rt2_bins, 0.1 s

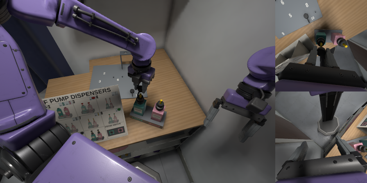R 362 -146 312, -48 0 -88, 0 100 0, 94. L 423 180 259, -1 0 -100, -3 -100 0, 28. Base. Head 28 54. Camera 115 34 700, 52 27 -81, 46 -89 0

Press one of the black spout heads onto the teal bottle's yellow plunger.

0 128 128 128 128 128 128 0 128 128 124 128 125 128 205 128 128 128 128 128
